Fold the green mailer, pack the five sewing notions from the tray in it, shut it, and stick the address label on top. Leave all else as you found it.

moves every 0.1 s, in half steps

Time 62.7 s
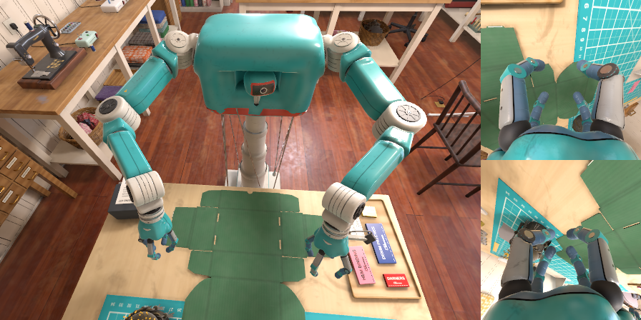C554 R440661291497591459600500494029t500479623i521500623m500521623r479500623e404613375 L553660281498591459566471431065t500540623i540500623m500460623r460500623e601606358

R499498502 L501494504
hold
L499494502
hold
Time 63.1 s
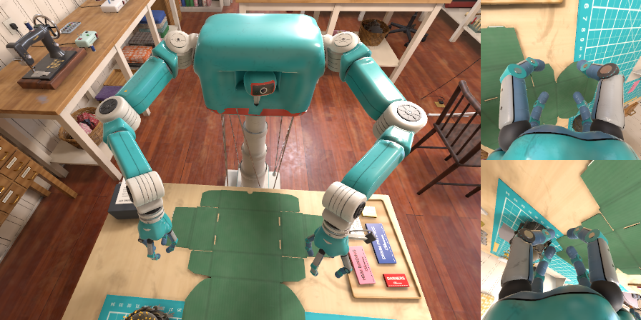C554 R440661291497591459600500493030t500479623i522500623m500522623r478500623e404613375 L553659282498591459566471431066t500540623i540500623m500460623r460500623e602606358

hold
R510526503 L510528503
R518558504 L518558504
R520572502 L522572503
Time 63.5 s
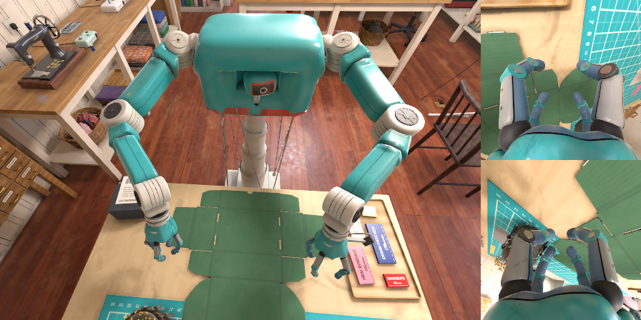C554 R442667291497591460600500494030t500479623i521500623m500522623r479500623e406616375 L555666282498591460566471431066t500540623i540500623m500460623r460500623e602609358

R521568500 L521568500499500502500
R520568502 L520568502
R520564504 L520562504
R514538502 L511538504
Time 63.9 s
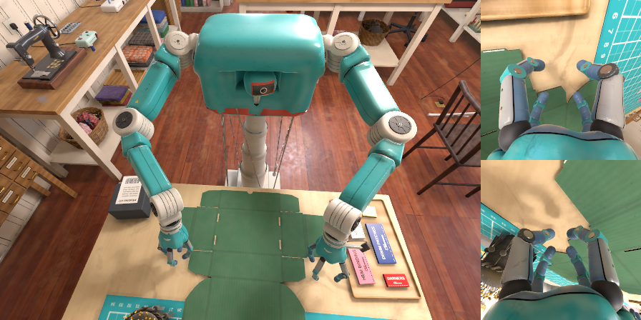C554 R447684291497591460600500494030t500479623i521500623m500522623r479500623e411624375 L560682282497591460566472431066t500540623i540500623m500460623r460500623e603617360

hold
L499496502
R499496504500498500500
hold
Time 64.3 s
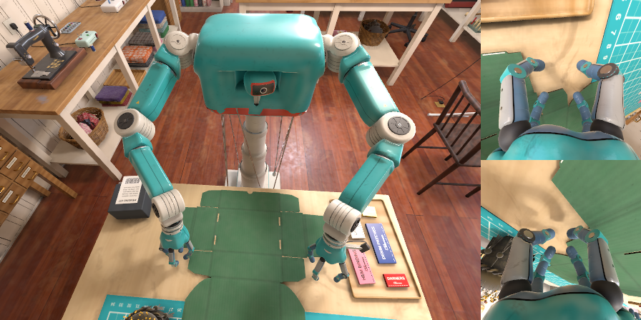C554 R447684291497591460600500494030t500479623i521500623m500522623r479500623e412625375 L560683282497591460566471431066t500540623i540500623m500460623r460500623e603618360

hold
hold
R499500502 L499500502
R499506502 L499506502
R501508503 L499510502
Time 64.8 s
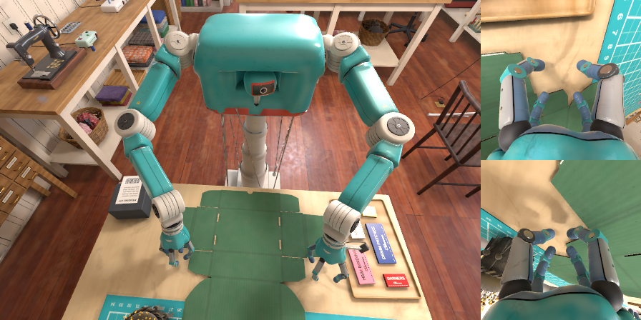C554 R447686291498591460600500494030t500479623i521500623m500522623r479500623e412625375 L560684282497591459566471431066t500540623i540500623m500460623r460500623e603618361

R502508501 L501508503
R499508502 L501508503
R499508502 L499508502
R499508502 L499508502
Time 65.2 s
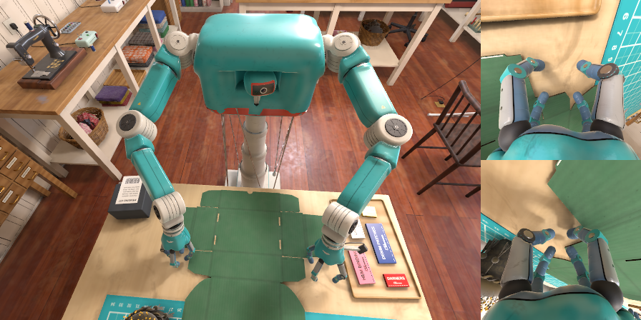C554 R447688291498591460600500494030t500479623i521500623m500522623r479500623e413626375 L560686282497591460566472431066t500540623i540500623m500460623r460500623e602620361

R501508503 L501508503
R499508502 L502508501
R499508502 L500506500
R499496502 L499496502
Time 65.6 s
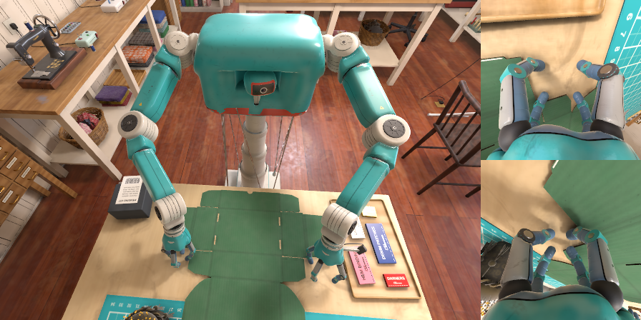C554 R447690291498591460600500494030t500479623i519500622m500522623r479500623e413627375 L560688282497591459566471431065t500540623i539500623m500461623r460500623e601621361

Ri502500501
hold
hold
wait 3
R499500502
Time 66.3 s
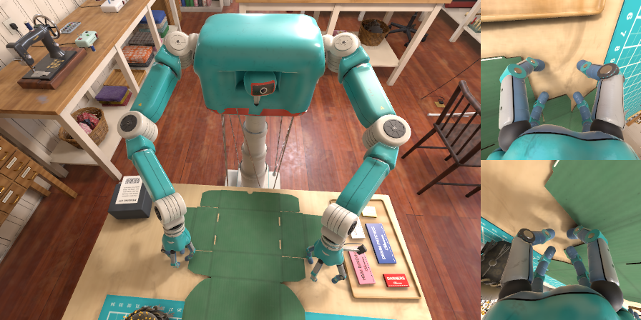C554 R447689291498591460600500494030t500479623i521500623m500522623r479500623e413627375 L560688282497591460566471431065t500540623i540500623m500461623r460500623e601620361

R499506502
R499510502
R499496502
Ri504500502
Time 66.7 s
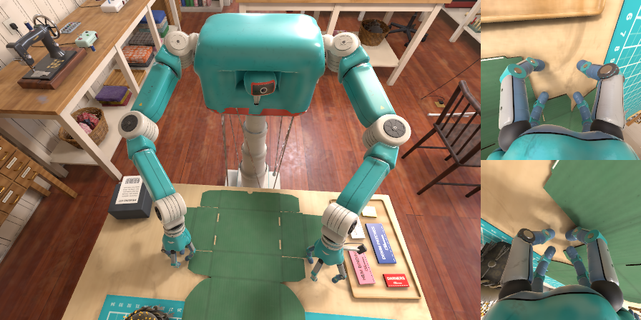C554 R447690291498592460600500494030t500479623i519500622m500522623r479500623e413627375 L560688282497591459566471431065t500540623i540500623m500461623r460500623e601620361

hold
hold
Ri503500501
hold
R501498504i503500501 L501496504
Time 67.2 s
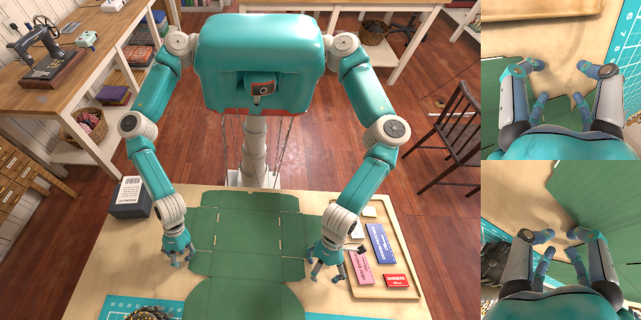C554 R447689291498591460600500494030t500479623i521500623m500522623r479500623e413627375 L560688282497591460566471431065t500540623i540500623m500461623r460500623e601620361

R502498513 L501498515
R502500528i504500501 L504500528
R502500540 L503500543
R505500552 L503500551
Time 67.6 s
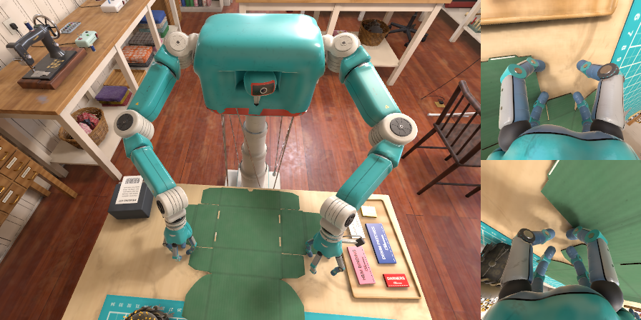C554 R447689296498591459600500494030t500479623i520500623m500522623r479500623e409628377 L561688287497591459566471431065t500540623i539500623m500461623r460500623e606620362

R503500556i505500502 L503500556i501500500
R503502556 L505500556502500501500
R504502554 L505500556i502500500
R503502556i506500502 L503500556
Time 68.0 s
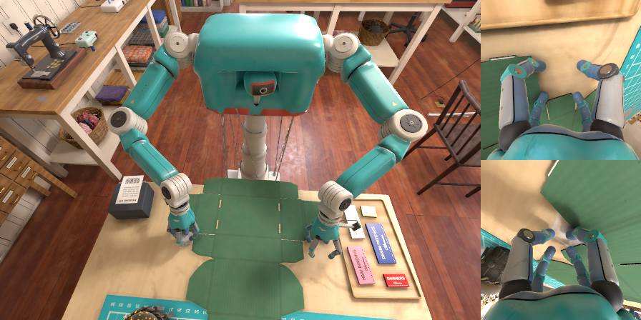C554 R448689309498591459600500494030t500479623i519500623m500522623r479500623e401629382 L562688300497591459566471431065t500540623i538500623m500461623r460500623e615620366

R503502556 L503500556i503500500
R503502556i507500502 L503500556m500498500
R505502556i508500502 L503500556m500498501
R503502556 L505502556i504500501m500497501
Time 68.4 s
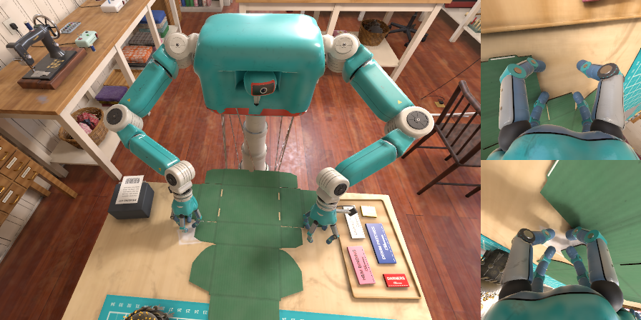C554 R449689320498591459600500494030t500479623i519500622m500522623r479500623e396631387 L562688311497591459566471431064t500540623i538500623m500462623r460500623e622621370

R505502556i509500503 L503502556502498501500
R503502551 L505502552m500496501e521496513
R502502534i509500503 L502502534i505500501e512498508
R500502515i509500503 Lm500496501e505500504
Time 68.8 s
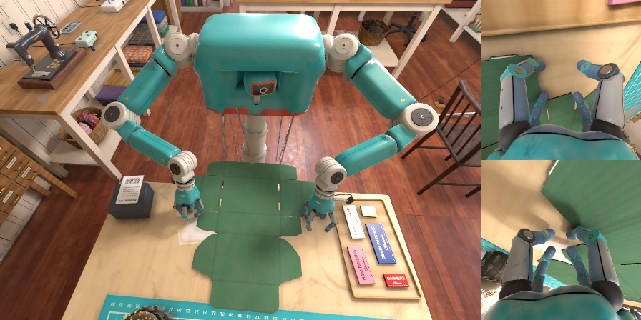C554 R449689328498591459600500494030t500479623i520500623m500522623r479500623e392631391 L563688319497591459567471432064t500540623i538500623m500462623r460500623e626620373

Ri510500503 Lm500495501
hold
R501498503t500495500i515500502m500504500r496500500 L500498500i506500501m500495500
R505474497503502499500t500487500i526500501m500513500r487500500 L499474496
R517450499505508497500t500479500i537500499m500521500r479500500 L500446487500502500500m500495500
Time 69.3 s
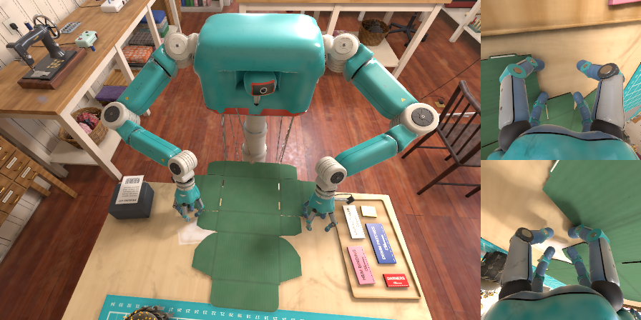C554 R450689328498591460600500494034t500476623i523500623m500523623r477500623e392631391 L563687320497592460567472431066t500540623i540500623m500460623r460500623e626619372

R549454518511526493500t500475500i533500497m500526500r474500500 L503428478498508499500i499500500m500499500
R583474543520542490500t500473500i522500498m500528500r472500500 L508430475496516501500i497500499m500502500
R598486556524550489500i509500500 L522454471491536501500i496500499m500503500
R599488559524552489500 L534478465487556502500
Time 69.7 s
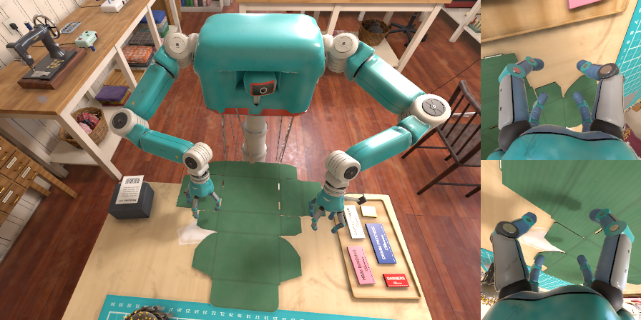C554 R465681336495596473594496467098t500444623i560500622m500555624r446500624e403633384 L564673314491590458556469423067t500540623i541500623m500459623r460500623e630612373

R599490559524552489500e582528472 L541490463487564502500
R597490558525552487500e578516472 L539492464487566502500
R589496551523546488500e563498472 L535494463484564503500
R582502547519540491500e556492476 L534496460486560504500
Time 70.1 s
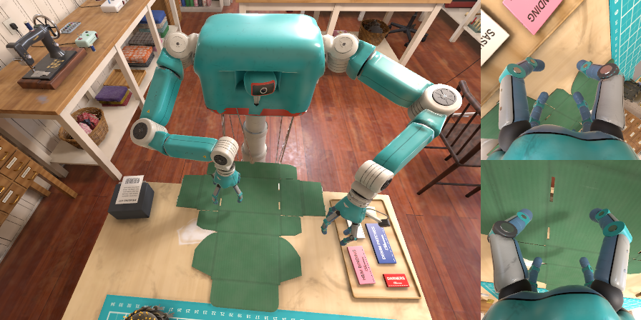C554 R485681348497600493575497434105t500440623i560500623m500559623r441500623e419637377 L572672306469586458515461409066t500540623i540500623m500460623r460500623e636608378

R575516541513528493500e554506488 L521508448488548511500
R569536532506514495500 L503522432491536520500
R548544521 L489534427497526524500
R526538510 L482532429499518523500
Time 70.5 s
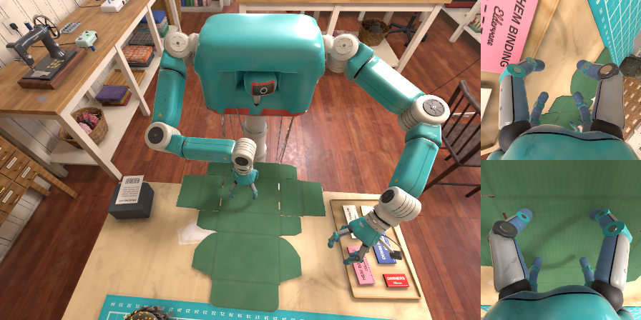C554 R500687355500600500566500424106t500440623i560500623m500559623r441500623e430640376 L574677292448578466495457410066t500540623i540500623m500460623r460500623e629618374

R509526505 L483526446498512518500
R503512503 L491512474499506510500
hold
hold
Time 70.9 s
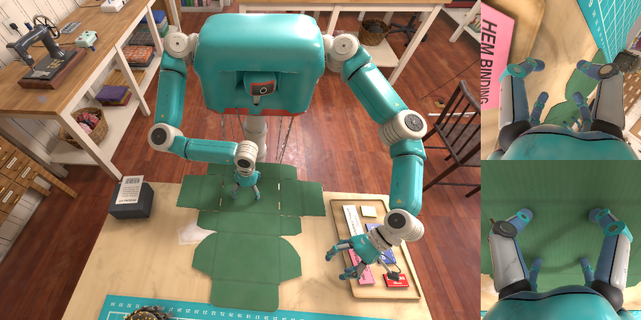C554 R501690355501600499566499425106t500440623i559500623m500559623r440500623e432641377 L571681285439573469494457410066t500540623i540500623m500460623r460500623e619624370

hold
L502498501
hold
Rm500501500 L504498499
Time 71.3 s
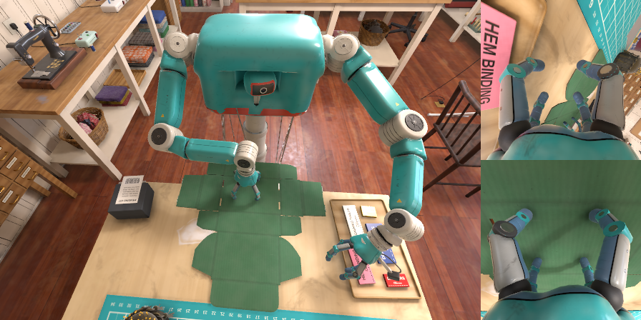C554 R501690356501600500566499425106t500440623i559500623m500559623r440500623e431641377 L572681285439573469494456410066t500540623i540500623m500460623r460500623e619624370

hold
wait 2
Lt500495500i495500500m500505500r493500500
Lt500481500i490500502m500511501r483500500
Lt500481500i490500501m500511501r481500499
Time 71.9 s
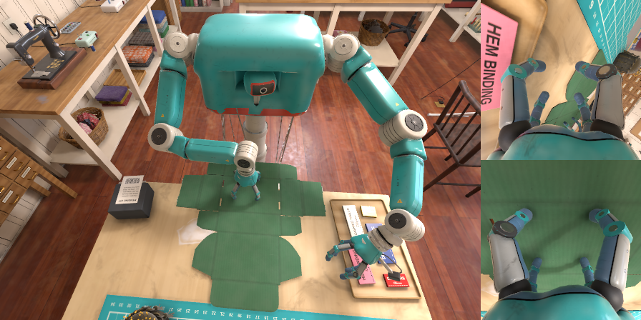C554 R501690356501600500566499425106t500440623i559500623m500559623r440500623e431641377 L572681285439573469494456410057t500534623i536500623m500463624r455500623e619624370

Li489500501m500511501r481500498
Ri501500501 Li487500499m500513499r481500496
Lr481500495
Lr481500493
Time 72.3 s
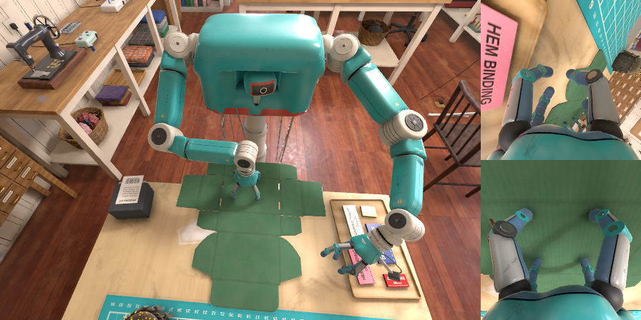C554 R501690356501600500566499425106t500440623i559500623m500560623r440500623e431641377 L572681285439573469494456410029t500520623i523500624m500477624r432500620e619624370

Rr502500501 Lr485500494
Lr488500495
Ri502500500 Lr492500497
Lr493500497
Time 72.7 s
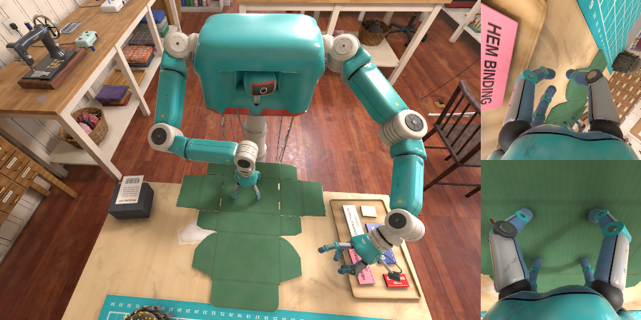C554 R501690356501600500566499425107t500440623i559500623m500560623r440500623e432641377 L572681285439573469494456410026t500520623i520500623m500480623r415500614e619624370

Lr494500497
Rm500499500r502500500 Lr494500497
Lr494500497
Ri502500500 Lr494500496
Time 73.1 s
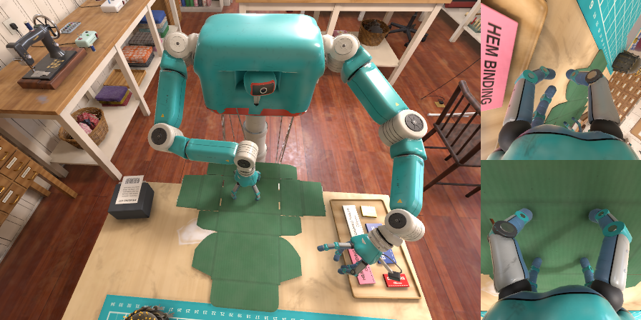C554 R501690356501600500566499425107t500440623i559500623m500560623r440500623e432641377 L572681285439573469494456410026t500520623i520500623m500480623r408500611e619624370

L497496501r494500496
hold
L500496500r497500498
Ri503500500
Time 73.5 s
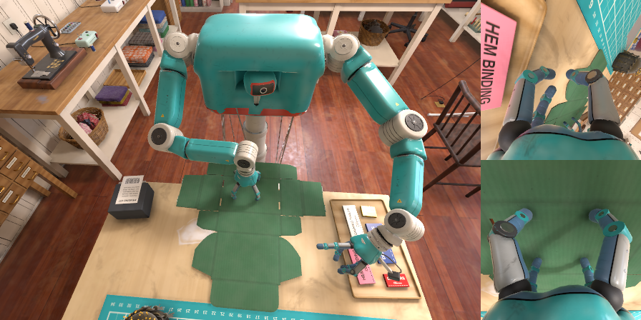C554 R501690356501600500566499425107t500440623i559500623m500560623r440500623e431641377 L572681285439573469494456410026t500520623i520500623m500480623r401500606e619624370

hold
Rr503500501
R499510502
R499512502 Lr500500499
hold
R499514502 Lr499500499
Lr497500496
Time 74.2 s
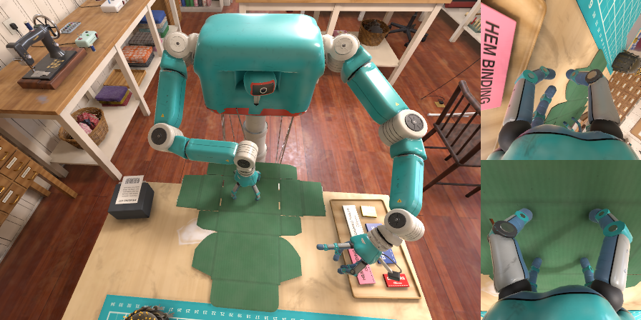C554 R501690356501600499566499425107t500440623i559500623m500560623r440500623e432641377 L572681285439573469494456410026t500520623i520500623m500480623r403500608e619624370

Rm500498500 Lr496500496
Rt500501500i503500501 Lr498500497
Lr498500497
R499514504493500502500 L500500500
R498512506480500504500 L501502498r497500497
R498512508469500505500m500501500 L501504498497500501500
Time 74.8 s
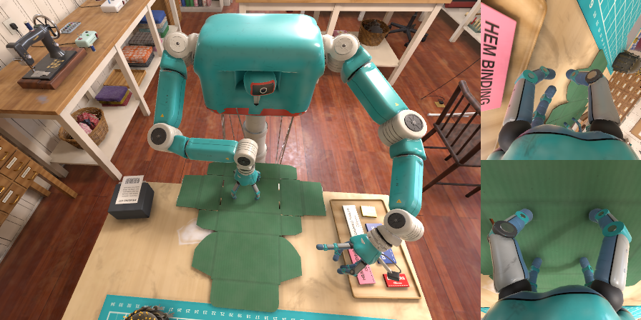C554 R501690356501600493566494425105t500441623i559500623m500558623r440500623e431642378 L571682285439573469494456410026t500520623i520500623m500480623r403500608e619625370

R499512508467500504500i503500500 L499504497
R499514508467500504500r503500502 L499506497r498500498
R498514506467500506500 L499504496
R497514503467500506500i504500500 L499506496
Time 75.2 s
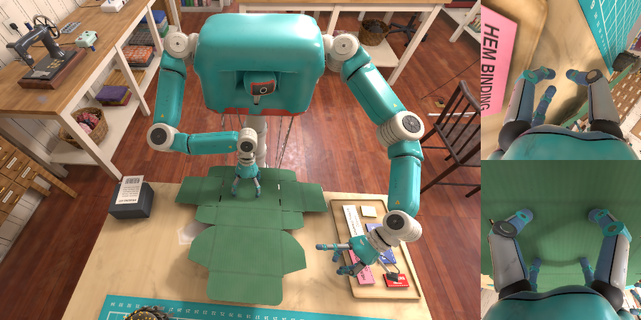C554 R501689357499595469566477428105t500441623i559500623m500559623r440500623e429643378 L571683285439572468494455411026t500520623i520500623m500480623r400500605e618626370

R497514503467500504500r504500501 L499506496r501500500
R497514501473500504500 L499506496498500499500
L499506496r501500501
Rt500499500i505500500r505500501 L484504497
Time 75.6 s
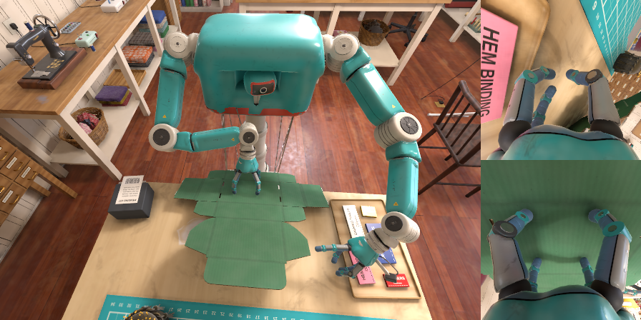C554 R501689358498588453566466433105t500441623i559500623m500559623r439500623e430644379 L571685284439572467494455411026t500520623i520500623m500480623r403500607e617627369

L458500499
L438498503
L432498504
Ri506500500r506500501 L434498504
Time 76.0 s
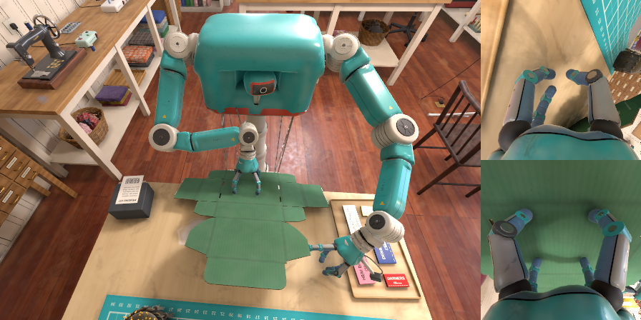C554 R501689358498588453566466433106t500440623i559500623m500559623r439500623e430644379 L561685285439572467494455411026t500520623i520500623m500480623r401500606e613627368

L434498504
R495514494506500502500r506500500 L448498505
R497514491520500502500 L475496505
R497514491529500501500r507500501 L497492503502500501500
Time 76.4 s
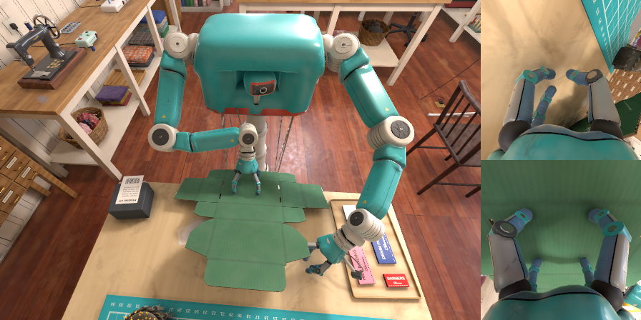C554 R501689357499591459566470431106t500440623i559500623m500559623r440500623e430643379 L549685286439572467494455411026t500520623i520500623m500480623r402500606e610627366

R497516491532500500500 L503492503r501500501
R497516491534500500500i506500499 L501492504503500499500
R496516492534500500500 L501492504504500499500r501500500
R496516492534502500500 L501490504
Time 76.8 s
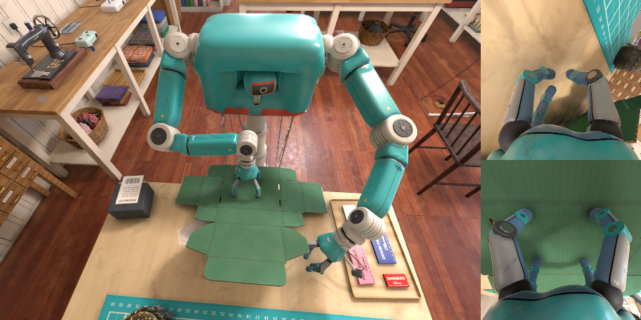C554 R501690356500598481566486426107t500440623i561500623m500560623r440500623e430642378 L549684287439573469494457410026t500520623i520500623m500480623r404500609e611625366

R496516492535502501500 L501490504r500500499
R497516495527502500500t500501500i503500500 L502476520502500501500r501500500
R496514499515500500500i502500500m500500501 L503454543r499500499
Ri501500500r507500502 L505442564r495500496
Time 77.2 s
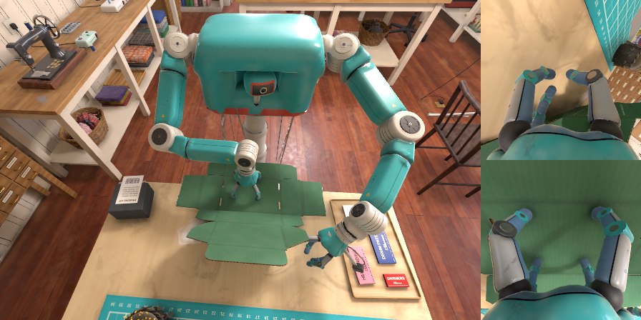C554 R501690356501600498566498425106t500440623i563500623m500560623r440500623e432642377 L550679291439573469494457410026t500520623i520500623m500480623r407500610e617622368

Ri500500501 L507446576r494500495
Ri499500501 L506454582r494500495
Ri498500501 L504464585r494500495
L506474588r494500495
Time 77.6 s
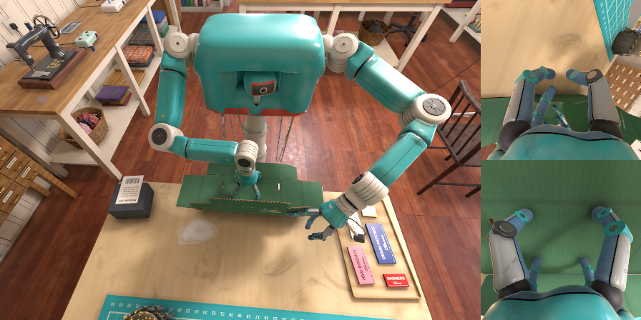C554 R501690356501600498566498425106t500440623i563500623m500560623r440500623e432642377 L551669308440573469494457410026t500520623i520500623m500480623r402500607e631612375

Ri497500500 L507482590
Ri496500500 L506492588r500500499
L504500581501502503500r503500502
Ri495500501 L503502558r505500504
